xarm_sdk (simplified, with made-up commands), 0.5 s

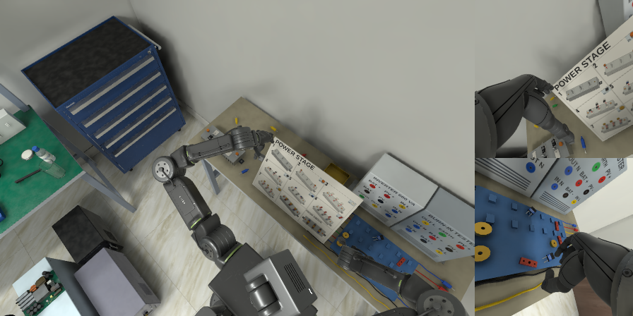R 399 -211 75, -10 -6 -99, 72 -70 -3, 17, tips 14 19 90, 14 60 91, 5 37 62, -9 34 56, -18 33 50. L 448 331 312, 0 0 -100, -100 0 0, 81, tips 13 10 103, 18 -89 104, 3 -90 105, -11 -90 102, -24 -88 86. Base. Camera 41 11 1211, 30 36 -88, 68 -73 -7
right.set_servo_cartesian([399.4, -210.7, 75.5, -178.5, 6.6, 45.9])
right.set_gripper_position(181)
right.move_thumb(13.9, 18.7, 90.1)
right.move_index(14.0, 60.1, 91.2)
right.move_middle(5.3, 36.9, 62.2)
right.move_ring(-8.6, 33.6, 55.6)
right.move_little(-17.7, 33.1, 49.9)
left.set_servo_cartesian([448.4, 330.8, 312.5, 179.9, -0.2, -90.0])
left.set_gripper_position(850)
left.move_thumb(12.6, 10.4, 103.3)
left.move_index(17.7, -89.1, 104.2)
left.move_middle(3.4, -89.5, 105.2)
left.move_ring(-10.5, -90.1, 102.1)
left.move_little(-23.7, -87.9, 85.7)
base.move(0.0, 0.0, 0.0)

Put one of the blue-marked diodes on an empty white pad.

right.set_servo_cartesian([417.8, -256.4, 49.5, -179.6, 6.8, 86.6])
right.move_thumb(14.0, 18.7, 90.1)
right.move_middle(5.4, 37.0, 61.7)
right.move_ring(-8.7, 33.5, 55.5)
right.move_little(-17.4, 33.2, 50.0)
left.set_servo_cartesian([448.1, 330.5, 312.5, 179.9, -0.1, -90.0])
base.move(0.1, 0.1, 0.0)
